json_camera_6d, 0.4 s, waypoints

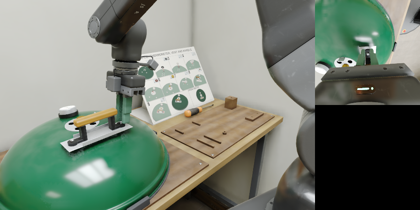R -93 34 622, -9 96 25, 69 24 -68, 14. Camera 410, -2 -93 -36
{"arm": {"position": [-0.093, 0.034, 0.622], "rotation": [0.714, -0.118, 0.690, 0.695, 0.242, -0.677], "gripper": 0.014}}

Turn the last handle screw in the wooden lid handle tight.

{"arm": {"position": [-0.099, 0.034, 0.625], "rotation": [0.075, -0.211, 0.975, 0.997, 0.000, -0.077], "gripper": 0.000}}
